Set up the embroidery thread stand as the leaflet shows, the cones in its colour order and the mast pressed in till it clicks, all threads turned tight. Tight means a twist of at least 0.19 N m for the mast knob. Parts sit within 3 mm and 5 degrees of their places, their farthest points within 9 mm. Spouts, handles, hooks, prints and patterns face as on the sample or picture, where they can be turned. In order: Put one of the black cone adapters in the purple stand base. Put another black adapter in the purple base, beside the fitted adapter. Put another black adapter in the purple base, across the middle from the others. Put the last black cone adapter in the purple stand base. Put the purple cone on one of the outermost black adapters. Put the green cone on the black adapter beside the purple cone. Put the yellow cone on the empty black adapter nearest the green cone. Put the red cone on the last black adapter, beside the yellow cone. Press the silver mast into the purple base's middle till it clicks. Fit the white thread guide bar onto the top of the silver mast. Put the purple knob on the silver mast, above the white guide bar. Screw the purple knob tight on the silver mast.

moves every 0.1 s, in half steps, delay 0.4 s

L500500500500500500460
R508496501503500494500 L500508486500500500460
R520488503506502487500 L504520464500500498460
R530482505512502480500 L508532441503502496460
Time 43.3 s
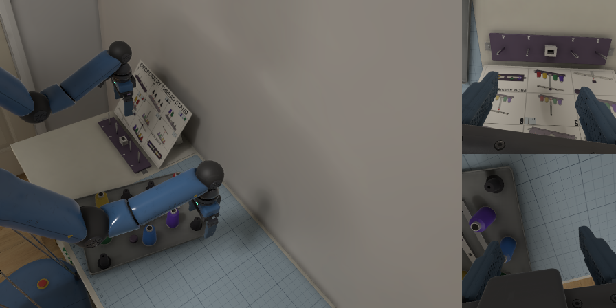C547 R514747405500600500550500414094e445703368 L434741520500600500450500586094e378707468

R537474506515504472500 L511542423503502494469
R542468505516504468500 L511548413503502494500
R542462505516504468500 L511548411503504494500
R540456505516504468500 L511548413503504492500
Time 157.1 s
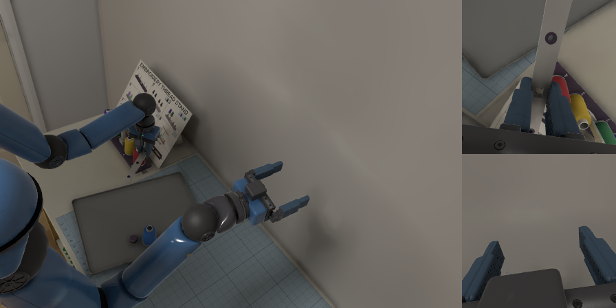C547 R559658381587491548548500412094e457718325 L459761485500600500403500524020e402710428

L477460563500464500500
L471460564500464500500
L461460560500464500500
L450462556502466500500
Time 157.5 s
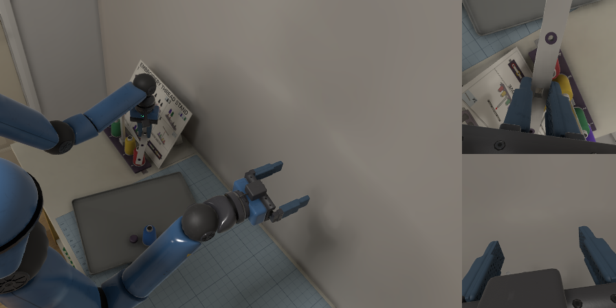C547 R559658381587491548548500412094e457718325 L457752499500600501400500496020e405704437

L435470548502466500500
L420474539500464500500
L408484525500464500500
L405496512500468500500
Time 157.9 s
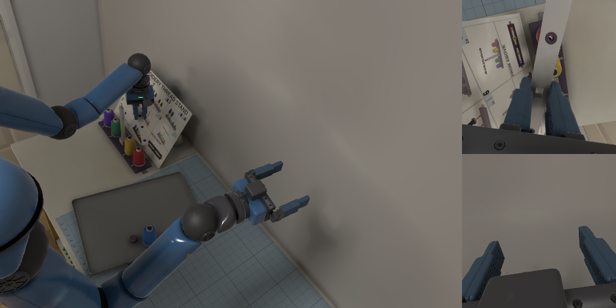C547 R559658381587492548548500412094e457718325 L448742514499600501406500466020e404698448

L424510505500478502500
L451516504500488502500
L477512502500494500500
hold
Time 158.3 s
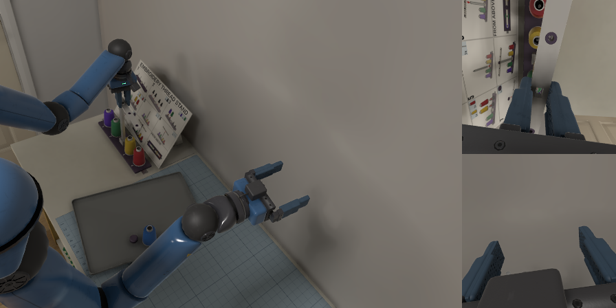C547 R559658381587491548548500412094e457718325 L431739520500600501417500445020e398699451

hold
hold
L515498509
L529498521
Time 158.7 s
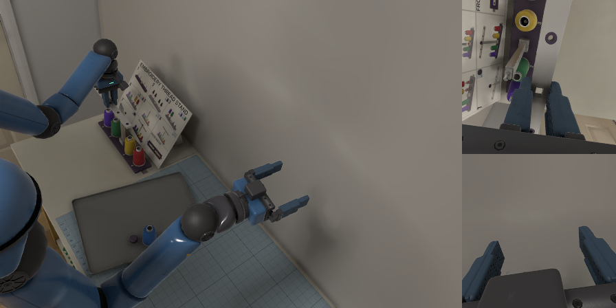C547 R559658381587491548548500412094e457718325 L422741521500600500422500437020e392702449

L536500526500500502500
L536504526
L523514518
L509520506
